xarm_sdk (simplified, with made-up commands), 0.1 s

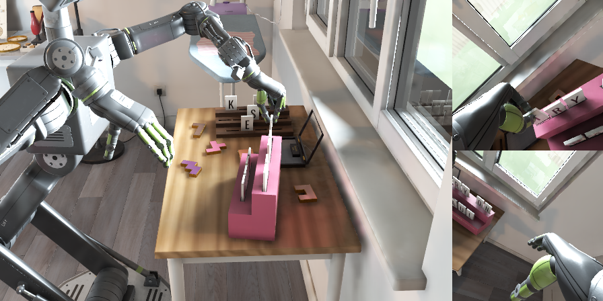R 317 -396 365, 0 0 -100, 100 0 0, 96, tips 15 -12 123, 21 106 124, 4 106 125, -13 107 122, -28 104 102. L 567 95 222, 5 1 -100, -100 -1 -5, 0, tips 16 -36 124, 17 -53 126, 6 -44 70, -10 -41 62, -22 -39 57. Base. Camera 572 -1181 812, -10 87 -48, 99 10 -2
right.set_servo_cartesian([316.8, -395.5, 364.5, -179.9, -0.1, 90.0])
right.set_gripper_position(850)
right.move_thumb(14.9, -12.0, 123.1)
right.move_index(21.1, 105.6, 124.2)
right.move_middle(4.0, 106.3, 125.3)
right.move_ring(-12.5, 106.7, 121.6)
right.move_little(-28.1, 104.4, 102.2)
left.set_servo_cartesian([567.4, 95.3, 221.6, -177.4, 0.4, -89.6])
left.set_gripper_position(0)
left.move_thumb(15.7, -35.9, 124.5)
left.move_index(16.7, -53.4, 126.1)
left.move_middle(6.2, -44.0, 70.1)
left.move_ring(-10.3, -41.1, 62.2)
left.move_little(-21.7, -39.3, 56.5)
base.move(0.0, 0.0, 0.0)

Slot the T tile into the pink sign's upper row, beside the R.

right.set_servo_cartesian([316.7, -395.5, 364.5, -179.8, 0.0, 90.0])
left.set_servo_cartesian([568.3, 96.6, 218.6, -175.7, 0.7, -90.1])
left.move_thumb(16.7, -40.0, 123.4)
left.move_index(16.5, -48.7, 124.2)
left.move_middle(6.1, -43.9, 70.0)
left.move_ring(-10.3, -41.2, 62.0)
left.move_little(-21.4, -39.3, 56.5)
base.move(0.0, -0.1, 0.0)
